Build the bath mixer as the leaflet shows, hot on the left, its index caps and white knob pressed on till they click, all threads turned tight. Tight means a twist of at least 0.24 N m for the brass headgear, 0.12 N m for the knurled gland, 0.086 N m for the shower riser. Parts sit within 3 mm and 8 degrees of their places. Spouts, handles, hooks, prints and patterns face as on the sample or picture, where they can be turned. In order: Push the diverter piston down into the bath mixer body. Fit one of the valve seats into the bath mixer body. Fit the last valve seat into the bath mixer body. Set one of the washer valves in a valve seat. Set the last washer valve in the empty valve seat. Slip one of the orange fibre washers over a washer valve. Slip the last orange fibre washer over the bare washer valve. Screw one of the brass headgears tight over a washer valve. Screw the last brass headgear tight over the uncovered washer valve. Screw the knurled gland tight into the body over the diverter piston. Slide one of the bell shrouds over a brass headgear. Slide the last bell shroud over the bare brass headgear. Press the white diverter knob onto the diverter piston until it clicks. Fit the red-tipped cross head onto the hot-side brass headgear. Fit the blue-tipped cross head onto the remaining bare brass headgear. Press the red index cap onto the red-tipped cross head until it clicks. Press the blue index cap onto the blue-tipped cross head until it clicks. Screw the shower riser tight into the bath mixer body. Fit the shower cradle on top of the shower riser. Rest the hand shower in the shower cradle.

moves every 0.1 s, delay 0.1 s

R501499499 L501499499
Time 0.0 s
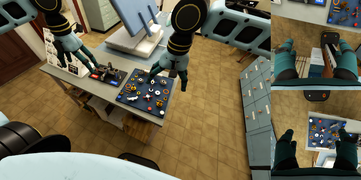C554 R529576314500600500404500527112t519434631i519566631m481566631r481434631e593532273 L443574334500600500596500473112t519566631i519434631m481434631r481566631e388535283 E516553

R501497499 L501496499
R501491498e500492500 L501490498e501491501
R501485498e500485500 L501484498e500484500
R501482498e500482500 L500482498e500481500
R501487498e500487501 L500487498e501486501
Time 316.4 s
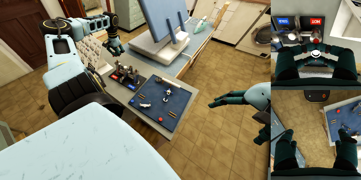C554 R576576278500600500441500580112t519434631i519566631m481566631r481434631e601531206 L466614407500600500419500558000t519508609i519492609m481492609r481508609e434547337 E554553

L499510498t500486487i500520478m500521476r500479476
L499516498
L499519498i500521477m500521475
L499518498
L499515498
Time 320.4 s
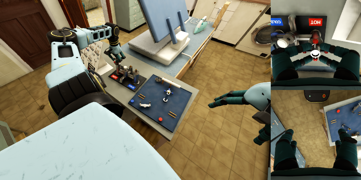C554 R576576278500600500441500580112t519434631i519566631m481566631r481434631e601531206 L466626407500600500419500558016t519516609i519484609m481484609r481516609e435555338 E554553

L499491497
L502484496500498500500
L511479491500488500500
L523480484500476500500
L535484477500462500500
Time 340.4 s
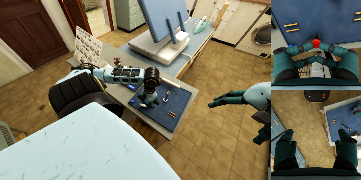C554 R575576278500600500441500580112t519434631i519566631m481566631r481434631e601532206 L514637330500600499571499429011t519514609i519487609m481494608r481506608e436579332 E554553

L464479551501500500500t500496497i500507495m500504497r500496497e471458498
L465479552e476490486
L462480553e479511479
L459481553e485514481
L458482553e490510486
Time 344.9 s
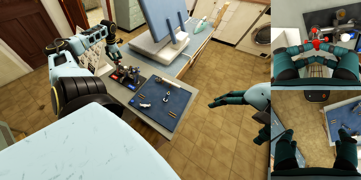C554 R576576278500600500441500580112t519434631i519566631m481566631r481434631e601532206 L463622403500600500570500429011t519514609i519487608m481494607r481506607e430563334 E554553

hold
hold
L498507498
hold
hold
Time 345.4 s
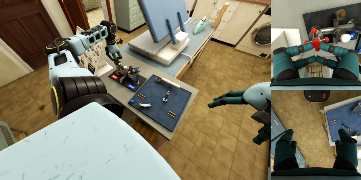C554 R576576278500600500441500580112t519434631i519566631m481566631r481434631e601532207 L462622404501600501570500429011t519514608i519487608m481494607r481506607e430563335 E554553

L498503498t500497499i500505497m500503498r500497498
L498500498t500499499i500502499m500501499r500499499
L498499499t500501500i500499500m500499500r500501500
Lt500503500i500497500m500497500r500503500
Lt500506500i500494500m500495500r500505500
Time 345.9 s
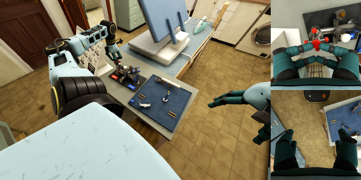C554 R576576278500600500441500580112t519434631i519566631m481566631r481434631e601532206 L462622404501600500570500429012t519515608i519487608m481493608r481507608e430563334 E554553

Lt500508501i500495501m500489501r500511501
Li500496501m500490501r500510501
Lt500500501m500492501r500508501
L501497495
L502493492500501500500
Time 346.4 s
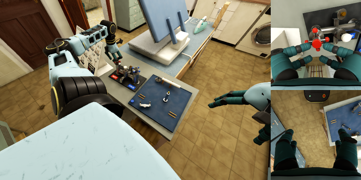C554 R576576278500600500441500580112t519434631i519566631m481566631r481434631e601532206 L462622403500600500571500429025t519522609i519481609m481483609r481517609e430563334 E554553

L505494484500502500500m500499500
L509498474500503500500
L513505464500504500500
L517511455500504500500e485522479
L520516449500505500500
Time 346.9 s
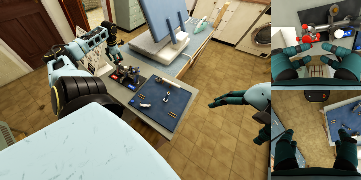C554 R576576278500600500441500580112t519434631i519566631m481566631r481434631e601532206 L465621396500600500568500427023t519520609i519481609m481481609r481519609e427569329 E554553

L521520445499505500500
L522522444499506500500
L522523443499506499500
L523524443499506499500e490513480
L523524443499506499500e491509482
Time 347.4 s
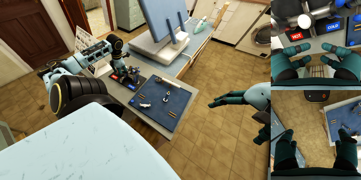C554 R576576278500600500441500580112t519434631i519566631m481566631r481434631e601532206 L475631373500600501562501421023t519520609i519481609m481481609r481519609e420579317 E554553

L522525444499506500500
L522526444499506499500
L522527445499506499500
L521526448499506499500
L519524453499505499500e500503498
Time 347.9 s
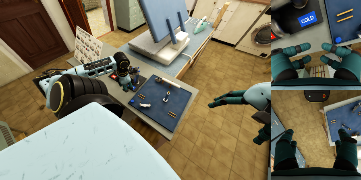C554 R576576278500600500441500580112t519434631i519566631m481566631r481434631e601532206 L484642350500600501555501416023t519520609i519481609m481481609r481519609e418582312 E554553

L516521460499504499500
L512518468499503499500
L509515477
L505510485500502500500
L502505492500501500500
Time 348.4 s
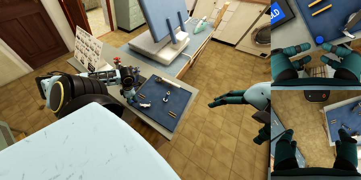C554 R576576278500600500441500580112t519434631i519566631m481566631r481434631e601531206 L490650336500600500551500414023t519520609i519481609m481481609r481519609e418583312 E554553

hold
L500500498
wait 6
L500500499
L500500500
hold
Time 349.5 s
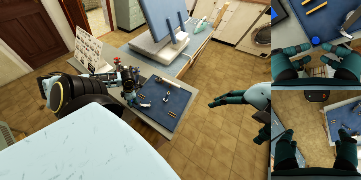C554 R576576278500600500441500580112t519434631i519566631m481566631r481434631e601532206 L491651335500600500550500413023t519520609i519481609m481481609r481519609e419583313 E554553

hold
hold
L500505499
L499511499
L499513499
L499512499
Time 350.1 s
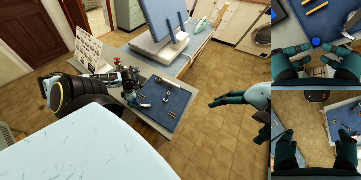C554 R576576278500600500441500580112t519434631i519566631m481566631r481434631e601532206 L491653335500600500550500413023t519520609i519481609m481481609r481519609e419584313 E554553

L500507499
hold
hold
hold
Lt500495500i500505500m500505500r500495500
hold
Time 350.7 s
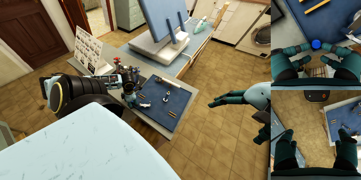C554 R576576278500600500441500580112t519434631i519566631m481566631r481434631e601532206 L491656335500600500550500413023t519520609i519481609m481481609r481519609e419585313 E554553

Lt500495500m500505500r500495500
Lt500495500i500505500m500505500r500495500
Lt500495500i500505500m500505500r500495500
Lt500500499i500500501m500505500r500495500
Lt500501499m500505500r500495500
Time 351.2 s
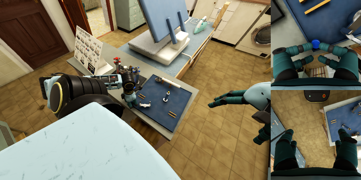C554 R576576278500600500441500580112t519434631i519566631m481566631r481434631e601532206 L491656335500600500550500413011t519513610i519486610m481488609r481511609e419585313 E554553

Li500499499m500505500r500495500
Lm500505500r500495500
Lt500499500i500501500m500500499r500500499
Lt500498499i500504498m500502498r500498498
Lt500497499i500506498m500503497r500497497
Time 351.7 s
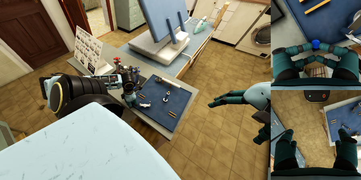C554 R576576278500600500441500580112t519434631i519566631m481566631r481434631e601532206 L491656335500600500550500413012t519514609i519486609m481493609r481507609e419585312 E554553

Lm500503498
Lt500497498i500505497m500503498
Lt500496498i500506497m500504498r500496498
Lt500495497i500507496m500504497r500496497
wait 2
L500494499
L500486500
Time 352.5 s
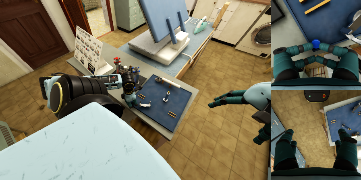C554 R576576278500600500441500580112t519434631i519566631m481566631r481434631e601532206 L491655335500600500550500413011t519514609i519487609m481494608r481506608e419585313 E554553

L500477505
L501470511e501492508
L503465521
L505460530
L506457539
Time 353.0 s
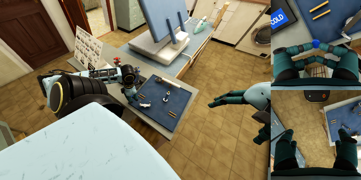C554 R576576278500600500441500580112t519434631i519566631m481566631r481434631e601532206 L492643342500600500550500413011t519514609i519486609m481494608r481506608e420582316 E554553

L506455545
L507455548
L507455549
L507458549e518470532
L507461548
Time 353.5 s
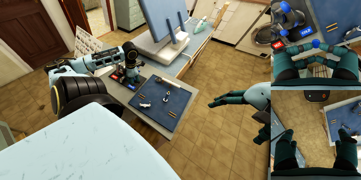C554 R576576278500600500441500580112t519434631i519566631m481566631r481434631e601532206 L494627360500600499550499413011t519514609i519486609m481494608r481506608e425577324 E554553

L506468544
L506475538
L504486529
L503494520
L501498511
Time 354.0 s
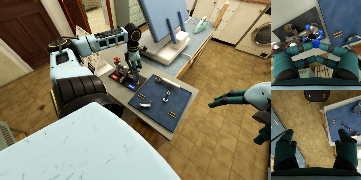C554 R576576278500600500441500580112t519434631i519566631m481566631r481434631e601531206 L497616377500600499550500413011t519514609i519486610m481494608r481506608e432560336 E554553

Li500508495m500504497r500496497
hold
hold
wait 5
L498499498
hold
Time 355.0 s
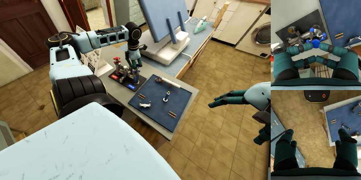C554 R576576278500600500441500580112t519434631i519566631m481566631r481434631e601531206 L497616379500600500550500413011t519514609i519486609m481494608r481506608e433558337 E554553

hold
L499499498
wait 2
L499504498
L499510498
L499513498
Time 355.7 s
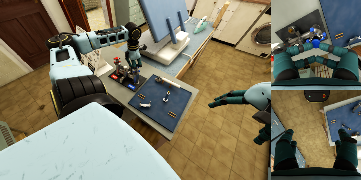C554 R576576278500600500441500580112t519434631i519566631m481566631r481434631e601531206 L497616379500600500550500413011t519514609i519486609m481494608r481506608e433559336 E554553

L499512498
L499507498
hold
hold
hold
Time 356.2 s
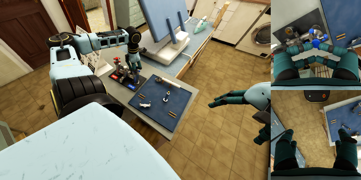C554 R576576278500600500441500580112t519434631i519566631m481566631r481434631e601531206 L497621379500600500550500413011t519514609i519487609m481494608r481506608e433558337 E554553

hold
L499502498
L499505499
L499507499
L498509499
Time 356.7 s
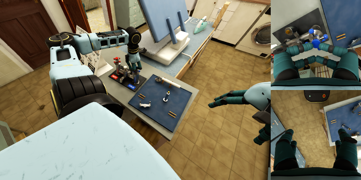C554 R576576278500600500441500580112t519434631i519566631m481566631r481434631e601531206 L497621379500600500550500413011t519514609i519487609m481494608r481506608e433558337 E554553

hold
hold
hold
hold
L498503498t500498500i500504499m500502499r500498499
L498500498t500500501i500500501m500499500r500499500
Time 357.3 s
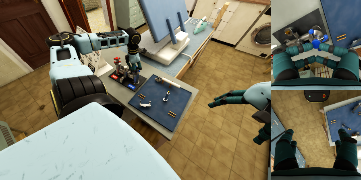C554 R576576278500600500441500580112t519434631i519566631m481566631r481434631e601532207 L497622380501600501550500413011t519514608i519487608m481494608r481506608e433558338 E554553

Lt500502500i500498500m500498500r500502500
L498500498t500505500i500495500m500496500r500504500
Lt500508500i500492500m500489500r500512500
Lt500508501i500494501
Lt500506501i500498501m500491501r500509501
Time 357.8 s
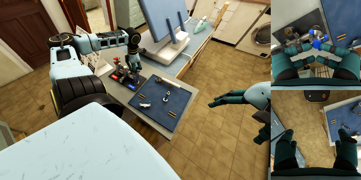C554 R576576278500600500441500580112t519434631i519566631m481566631r481434631e601531206 L496622379500600500550500413022t519520608i519482608m481487608r481512608e433559337 E554553

L499498498t500499501i500500501
hold
L500498498
L503494495t500498500r500501500
L508489491
